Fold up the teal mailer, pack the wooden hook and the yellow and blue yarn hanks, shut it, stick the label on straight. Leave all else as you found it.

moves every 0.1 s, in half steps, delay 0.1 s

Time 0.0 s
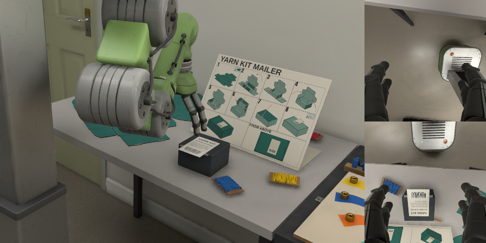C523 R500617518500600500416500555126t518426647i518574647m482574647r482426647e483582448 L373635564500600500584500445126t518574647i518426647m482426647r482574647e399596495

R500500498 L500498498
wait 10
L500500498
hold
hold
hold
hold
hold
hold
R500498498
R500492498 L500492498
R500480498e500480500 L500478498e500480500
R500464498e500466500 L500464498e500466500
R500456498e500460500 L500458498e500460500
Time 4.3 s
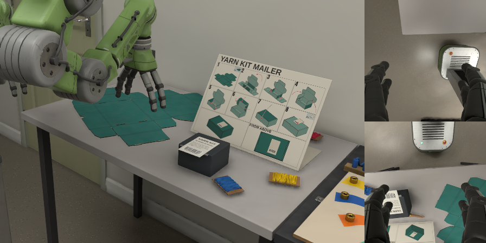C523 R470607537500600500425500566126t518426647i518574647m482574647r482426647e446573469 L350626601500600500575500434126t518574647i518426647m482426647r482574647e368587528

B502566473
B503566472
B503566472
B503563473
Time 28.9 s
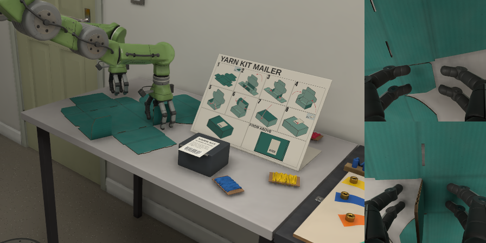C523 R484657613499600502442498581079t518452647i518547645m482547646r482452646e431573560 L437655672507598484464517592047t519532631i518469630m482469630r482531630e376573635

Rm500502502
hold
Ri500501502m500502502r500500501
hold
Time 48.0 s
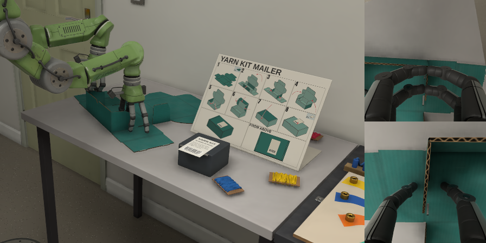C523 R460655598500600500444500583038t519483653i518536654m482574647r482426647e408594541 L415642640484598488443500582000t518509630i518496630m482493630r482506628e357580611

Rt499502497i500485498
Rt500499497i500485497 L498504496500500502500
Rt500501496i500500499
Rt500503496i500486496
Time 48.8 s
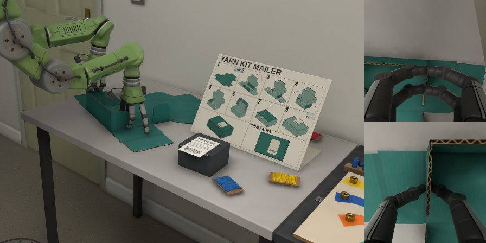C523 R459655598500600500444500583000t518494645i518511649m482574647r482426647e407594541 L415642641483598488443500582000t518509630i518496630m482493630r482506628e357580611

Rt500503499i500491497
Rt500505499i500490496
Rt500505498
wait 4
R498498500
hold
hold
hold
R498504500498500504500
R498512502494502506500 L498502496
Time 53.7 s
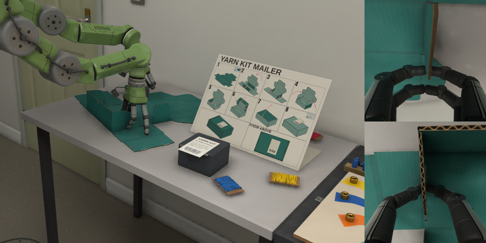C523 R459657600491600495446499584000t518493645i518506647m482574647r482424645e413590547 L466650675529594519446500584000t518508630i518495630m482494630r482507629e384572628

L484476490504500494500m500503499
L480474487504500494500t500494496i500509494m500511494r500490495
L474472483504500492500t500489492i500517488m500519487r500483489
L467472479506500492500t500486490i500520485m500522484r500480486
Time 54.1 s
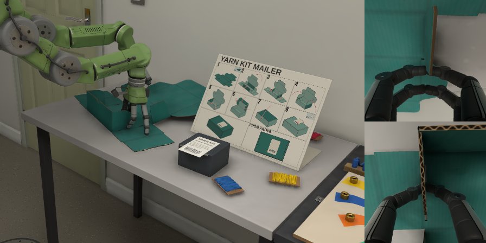C523 R459657600491600495446499584000t518493645i518506647m482574647r482424645e413590547 L463645673533592521446500584000t518508630i518496630m482495630r482506629e376580623

L461476475506500492500i500519485r500479485
L457482471506500492500r500479486
L455490469506500492500m500520485
L453498467506500492500
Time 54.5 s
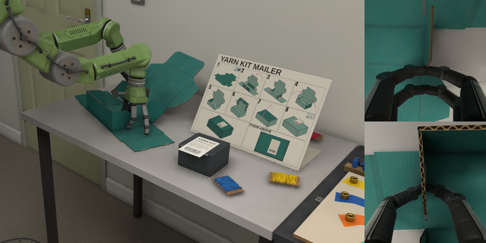C523 R459657600491600495445499584000t518493645i518507647m482574647r482424645e413590547 L454638668540588526446500584000t518506630i518497630m482496630r482506629e364588616

R498534494498502498500 L455506469506500492500r500479485
R498534496506502488500 L457512471504500492500i500520485m500521484r500478485
R498532496511502480500 L461518475504500494500
R498526496513502476500 L469520479504500494500
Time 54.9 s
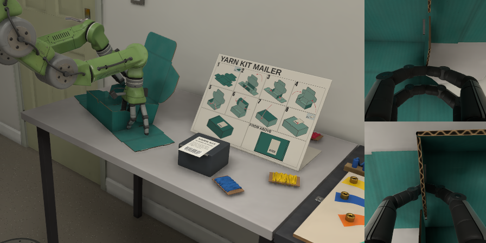C523 R460657600497600499445499584000t518493645i518506645m482574647r482424646e411592545 L444637661546584529446500584000t518506629i518497630m482496630r482506630e350595608

R496520494513502476500 L480522485502500496500
R496510494513500476500 L486522490
R498504494511500480500e469520471 L492518494500500500500e486498490
R498500496508502488500
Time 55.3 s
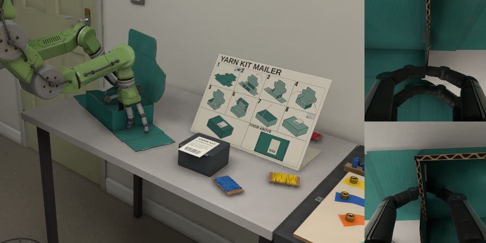C523 R459656600512599508446500584000t518494645i518507646m482574647r482426646e403597537 L440639659548582531446500584000t518506629i518497629m482496630r482506630e343598604

R498498498
R498500500502500496500
Rt500510495i500490497
hold
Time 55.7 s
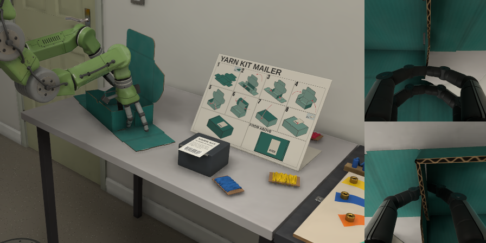C523 R459655600517598511446500584000t518495644i518510648m482574647r482426646e400599534 L440639658548582531446500584000t518507629i518497629m482496630r482506630e342597603

hold
Rm500500499r500502499
Rm500486504r500514504
Rm500485504r500515504
Rm500485504r500515504
Rm500485503r500515503
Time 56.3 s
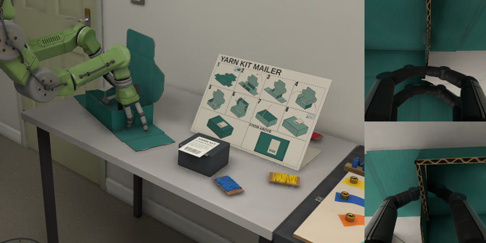C523 R459655600517598511446500584000t518495644i518509648m482564650r482436649e399599534 L440639658548582531446500584000t518507629i518497629m482496630r482506630e342597603

Ri500489496m500485502r500515502
Rm500485501r500515501
Rm500485500r500515500
Rm500485500r500515500
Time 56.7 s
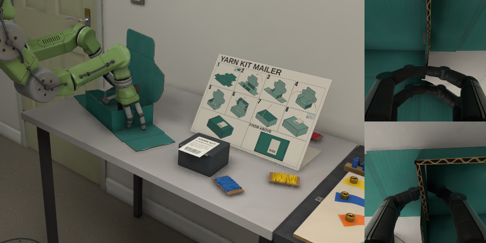C523 R459655600517598511446500584000t518495644i518509648m482548652r482452652e399599534 L440639658548582531446500584000t518507629i518497629m482496630r482506630e342597603

Rm500485499r500515499
Rm500485498r500515498
hold
Rm500501498r500500498
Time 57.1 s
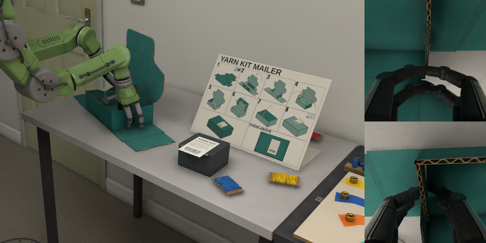C523 R459655600517598511446500584000t518495644i518509648m482528652r482472651e399599534 L440639658548582531446500584000t518507629i518497629m482496630r482506630e342597603

Rm500486496r500514496 L500512500
Rr500514496
Rm500486496r500514496
Rm500487495r500513495
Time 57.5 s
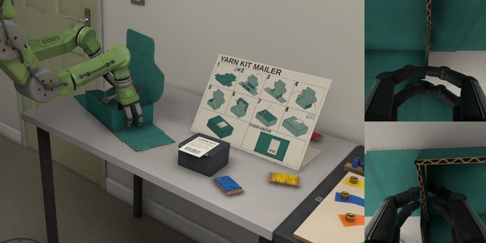C523 R459655600517598511446500584000t518495645i518509648m482516648r482485647e399599534 L440639658548582531446500584000t518506629i518497629m482496630r482506630e342597603

Rm500487494r500513494
Rm500487494r500513494
Rm500487494r500513494
hold
Rm500488494r500512494
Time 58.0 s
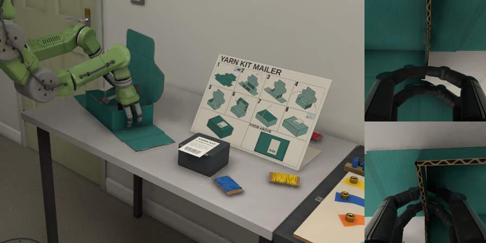C523 R459655600517598511446500584000t518495645i518509648m482507645r482493644e399599534 L440639658548582531446500584000t518507629i518497629m482496630r482506630e342597603

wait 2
R502512500496500504500 L498500500t500490493i500516488m500518487r500482487
R502522502492498510500 L496486500500498500500t500503499i500499497m500501496r500499496
R502530500490498514500 L486472508496498502500t500518501i500481501m500481500r500519501
R502536498490498514500 L470472515488498508500t500521502i500475501m500478500r500526501
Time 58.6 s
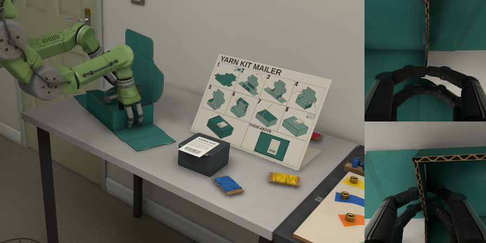C523 R460656601513599509445500584000t518495645i518508647m482507644r482493644e402598536 L439637658548582531445500584000t518509629i518496628m482494629r482506629e342597603

R502536496 L449490527480500515500t500519502i500475502m500477501
L435508538472502519500t500510502m500486501
R500534494496500502500 L431518542469504523500t500505501
L433520542469504523500
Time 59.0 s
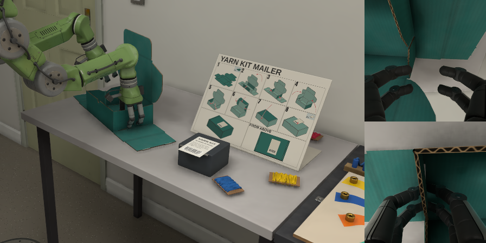C523 R460656601508599506445499583000t518494645i518508646m482507644r482494643e405596539 L426635664539590517445508583045t518531632i518470630m482470630r482531631e342594607

L435524544471506523500
L437532544473510525500t500499499
L449544545479518525500
L463556545485524522500
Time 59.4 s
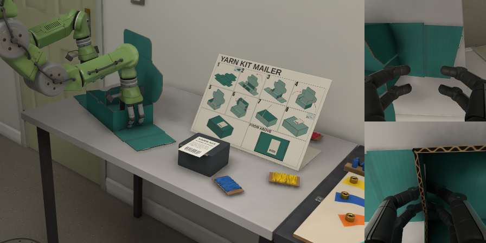C523 R460656601508600506445499583000t518494645i518508646m482507644r482493643e405596539 L413640671526596498448516584048t518532632i518468630m482469631r482532631e346590616

L473560543489528520500
L481558537492528518500
L487546528496522512500
L492532518498514508500
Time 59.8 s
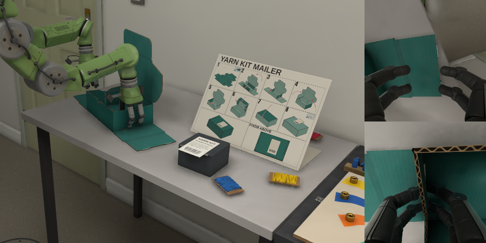C523 R460656601508600506445499583000t518494645i518508646m482507643r482493643e405596539 L405652679511598485462518591047t518531631i518468630m482469631r482532631e352586628

L498526508
L502526502
L506526500
L508520498
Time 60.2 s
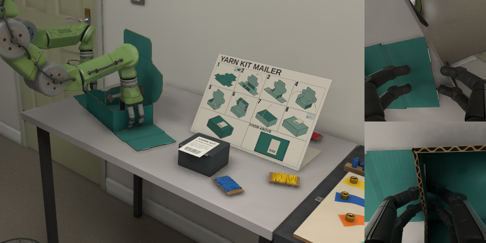C523 R460656601508600506445499583000t518494645i518508646m482507643r482493643e405596539 L404659682506598483468518593047t518531631i518468630m482469631r482532631e354585632

L512512490
L514506482
L512504484504500492500t500501500
L506500492510500482500
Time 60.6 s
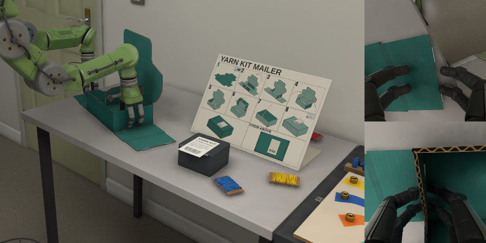C523 R460656601508600506445499583000t518494645i518508646m482507643r482493643e405596539 L405660680507599485467517593047t518531630i518468630m482469631r482533631e355586631

L506496494513492476500r500498500
L510492496517484474500r500497500
L514484496517474478500r500496499
L518478494512466484500r500495499
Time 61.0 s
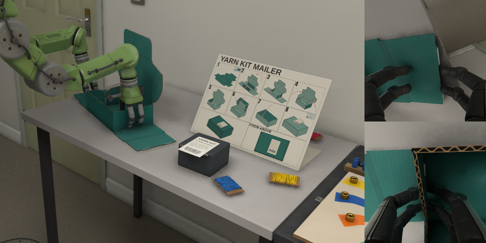C523 R460656601508600506445499583000t518494645i518507646m482507643r482493643e405596539 L406659679524597497463513592048t518532630i518468630m482469631r482534631e347592622

L520468491504462492500r500495499
L524460489496464498500r500495499
L529454477492474504500t500497500
L531456469488486510500t500495499
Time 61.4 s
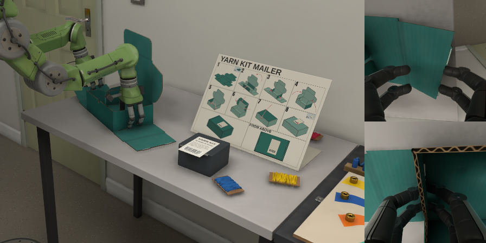C523 R460656601508600506445500583000t518494645i518507646m482507643r482493643e405596539 L410651678528596506441513580052t518536631i518468630m482469631r482530631e343594616

L527470467486498510500t500493499r500501500
L521486473482506510500t501492499r500502500
L517496476478512513500t501492499r500504501
L517500474476514513500t500491499
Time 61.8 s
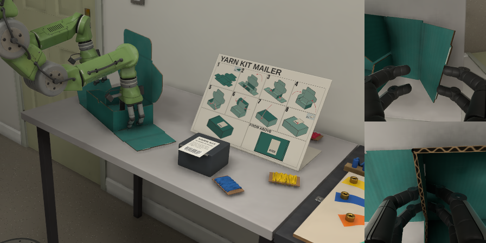C523 R460656601508600506445500583000t518494645i518507646m482507643r482493643e405596539 L413644673523597499439515578051t518535631i518468630m482469631r482528629e348590618

L517502474478514511500t500492499r500506503
L515504476480514511500t500493499r500507505
L512508482486508508500r500508506
Lr500510507
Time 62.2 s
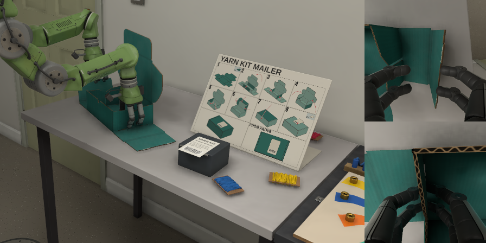C523 R460656601508599506445499583000t518494645i518507646m482507643r482493643e405596539 L415642669514598484446521581046t519531631i518468630m482469631r482527626e354586623

Lr500511508
Lt499496498r500513508
Lr500514508
Lr500515509
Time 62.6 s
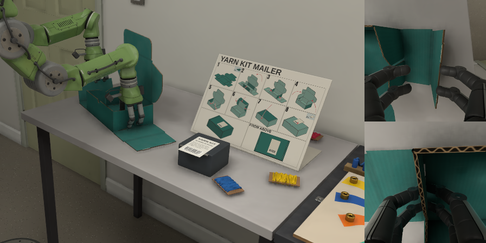C523 R460656601508599506445499583000t518494645i518507646m482507643r482493643e405596539 L416642668514598483446521581046t519530631i518468630m482469631r482527627e355585624

L504516494t500496498r500516509
Lr500517509
Lr500517508
Lr500518508
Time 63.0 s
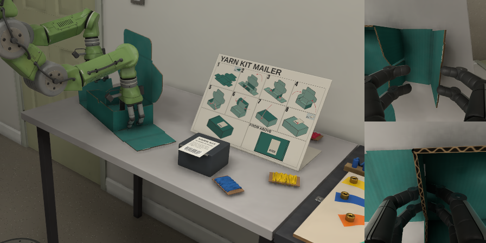C523 R460656601508599506445499583000t518494645i518507646m482507643r482493643e405596539 L416641668514598484446521581048t518532631i518468630m482469631r482528629e354585624

Lr500518508
Lt500498500i500504500m500504500r500503505
L506518492492500502500t500499500i500505500m500505500r500497502
L508518488492500500500i500505500m500505500r500496502
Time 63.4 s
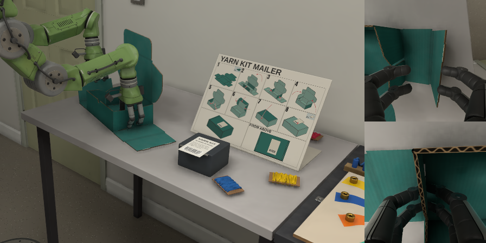C523 R460656601508599506445499583000t518494645i518507646m482507643r482493643e405596539 L416641668514598484446521582048t518533632i518469630m482469631r482529629e354585624

L510516486490500498500i500505500m500505500r500496502
L512514484488500498500i500505500m500505500r500498503
L514512482488500498500i500505500m500505500r500498504
L515512480488502496500i500505500m500505500r500499504
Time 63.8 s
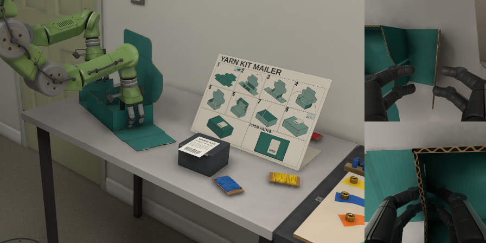C523 R460656601508600506445499583000t518494645i518508646m482507643r482493643e405596539 L417641666516597479446526580040t518532631i518476630m482477631r482520626e355585624

L515512480490502496500t500501500i500505500m500505500r500499504
L514512484492500496500i500505500m500505500r500499504
L510512488492500498500i500505500m500505500r500499504
L506516492i500505500m500505500r500499503
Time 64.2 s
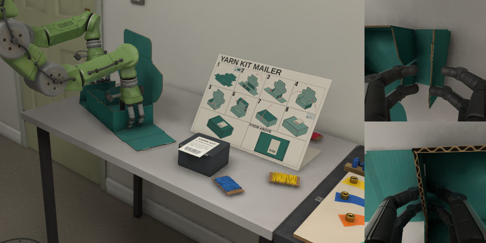C523 R460656601508600506445499583000t518494645i518508646m482507643r482493643e405596539 L420642662519595475447531579035t518533631i518481630m482482631r482514627e355586624

L504518498t500500501i500505500m500505500r500498503
L500520502500500502500i500505500m500505500r500498503
L500518504t500501501i500505500m500505500r500503502
L500516504502500502500i500505500m500505500
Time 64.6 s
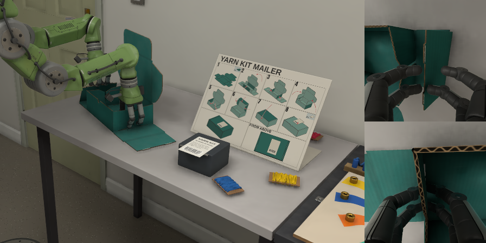C523 R460656601508600506445499583000t518494645i518507646m482507643r482493643e405596539 L420645662519594473447533578029t518533632i518488630m482488631r482511630e355586624

L500514506i500502500m500501500r500503501
L500518506t500497500i500504498m500504498r500495499
L500520506502500502500t500492498i500509494m500509494r500489496
L500518506t500489496i500513491m500514490r500485493
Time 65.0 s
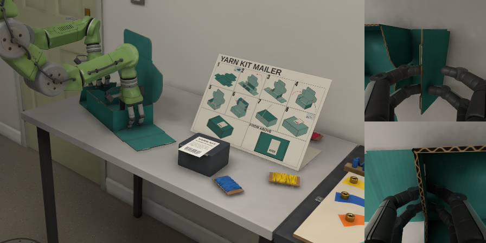C523 R460656601508600506445499583000t518494645i518508646m482507643r482493643e405596539 L419647663518595474447532579026t518532633i518490631m482490631r482512629e355587624

L500520504502502504500t500492497m500514491
L500524504i500512493
L500528504t500499500r500487496
L500530506500502502500t500500501m500512494r500488498
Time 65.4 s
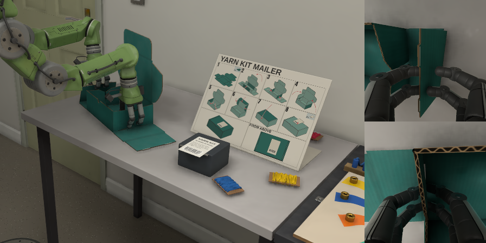C523 R460656601508599506445499583000t518494645i518508646m482507644r482493643e405596539 L419648664517596476446529579015t518522629i518491628m482491629r482510625e355587624

L498530506500502504500
L498530506
L498532506498502504500
L498526506m500513493r500492503
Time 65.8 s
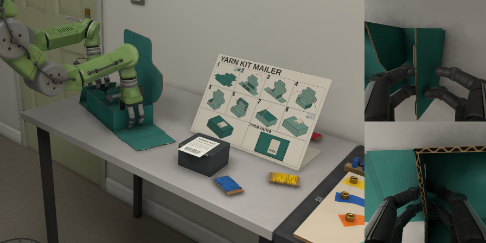C523 R460656601508599506445499583000t518494645i518508646m482507644r482493643e405596540 L418650664517596478446528579016t518523630i518491628m482490629r482506621e355587624

L500514504i500512494r500494504
L502498500
L508480492
Re496506496 L514462484r500493502e504482494
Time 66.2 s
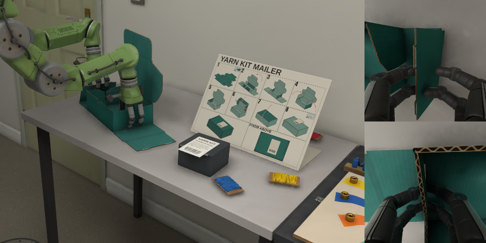C523 R460656601508600506445499583000t518494645i518508646m482507643r482493643e405596539 L418649664517596478446528579016t518523630i518491630m482491631r482506623e355587624

L519448473i500512492m500513491
L525446465
L531454459
L535464453
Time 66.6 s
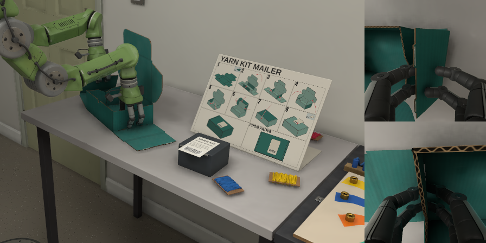C523 R460656601508600506445499583000t518494645i518507646m482507643r482494643e405596539 L422638659516596478446528579016t518523630i518491631m482491631r482507623e355584622

L539472449i500512491
R500532494 L537480451
L529490459
L521498471
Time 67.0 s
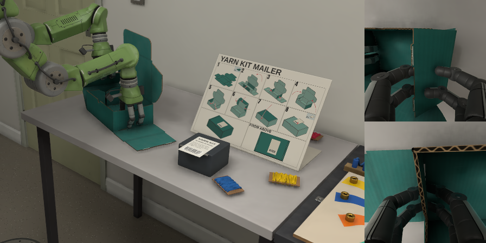C523 R460656601508600506445499583000t518494645i518507646m482507643r482494643e405596539 L428632649516596478446528579016t518523630i518491631m482491632r482506622e357583619

hold
hold
Lt500492496i500520489m500520488r500485501
hold
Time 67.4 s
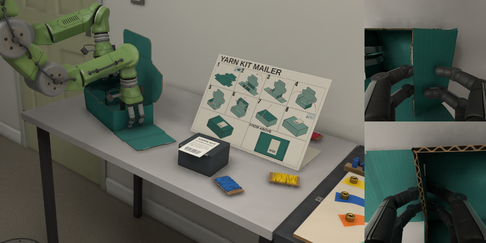C523 R460656601508600506445499583000t518494645i518507646m482507643r482494643e405596539 L430632647516596478446527579016t518523630i518491631m482491632r482506622e358583617

L502506502t500493498i500519489m500519489r500486500
L496508510t500499501i500509492m500510492r500495504
L490508518t500503504i500496496m500496496r500507507
L489510524t500505504i500489497m500489496r500514507
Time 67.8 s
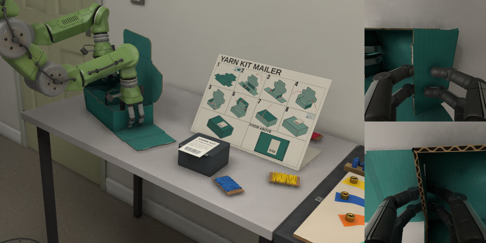C523 R460656601508600506445499583000t518494645i518508646m482507643r482494643e405596539 L429632647516596477446528579008t518516627i518491634m482491634r482506623e358583618

L487512528t500505504i500489497m500489496r500517508
L485512530t500504503i500491497m500491497r500518508
L485512528t500501500m500494498r500513504
L485514528i500499500m500499500r500503501
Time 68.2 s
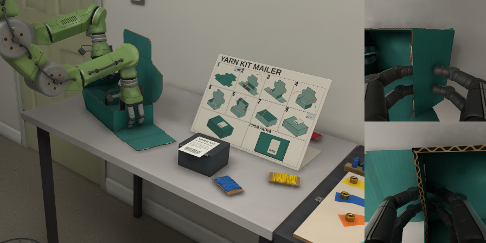C523 R460656601508600506445499583000t518494645i518507646m482507643r482494643e405596539 L426634653516596477446528580025t518521631i518480630m482480630r482520631e357583620

L485512530i500501501m500501501r500497499
L483504534500500500500t501499500m500502501
L481490535498500498500
L479474535496500498500i500501500
